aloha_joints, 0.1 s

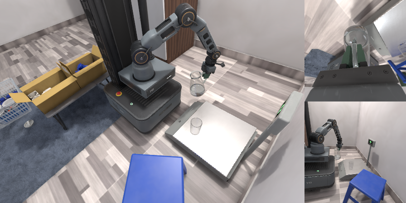R joints -55 51 96 -3 40 -3, 338 370 287, -7 -12 -99, 87 -50 0, 13. Torso joints 8. Camera 742 -488 1044, -53 41 -74, 70 70 -11
[-0.956, 0.893, 1.670, -0.059, 0.699, -0.045, 0.14, 0.008]

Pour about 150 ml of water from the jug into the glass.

[-0.846, 0.790, 1.773, -0.082, 0.653, -0.249, 0.00, 0.008]
